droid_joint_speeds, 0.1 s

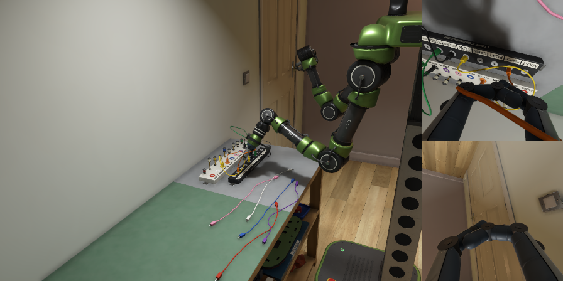R joints 15 29 125 -68 -111 -81, 539 -508 1213, 57 -63 -53, 78 62 9, 0, tips 0 -17 145, 12 -21 97, -12 20 147. L joints -12 10 108 -35 -99 -75, 603 166 912, 49 -16 -86, -3 98 -20, 0, tips 0 18 146, 12 21 97, -12 -20 146. Torso joints 615. Base. Camera -52 1500 1624, 50 -78 -39, -85 -52 -7

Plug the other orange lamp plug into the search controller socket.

[0.00, 0.00, 0.02, 0.00, 0.00, -0.01, 1.00, 0.000, 0.000, 0.000, 0.000, 0.000, 0.000, 0.000, 0.000, 0.000, 0.16, -0.02, 0.17, 0.41, -0.06, 0.04, 1.00, 0.000, 0.000, 0.000, 0.000, 0.000, 0.000, 0.000, 0.000, 0.000, 0.000, 0.000, 0.000, 0.00]
